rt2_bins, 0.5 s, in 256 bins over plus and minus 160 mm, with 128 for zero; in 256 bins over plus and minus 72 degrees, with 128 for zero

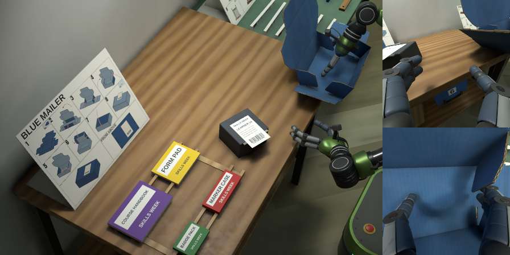R 528 -101 33, 36 -16 -92, 10 -97 21, 119, tips 0 -68 146, 12 68 146, -12 67 147. L 461 268 51, 92 -37 -15, -39 -89 -25, 92, tips 0 55 145, 12 -54 147, -12 -54 147. Base. Camera 159 1466 1444, 34 -55 -76, -85 -53 0

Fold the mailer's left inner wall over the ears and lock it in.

0 127 143 128 128 128 126 7 128 127 127 128 128 128 128 128 128 128 128 128 128 128 128 68 128 128 128 128 128 128 128 128 128 128 128 128
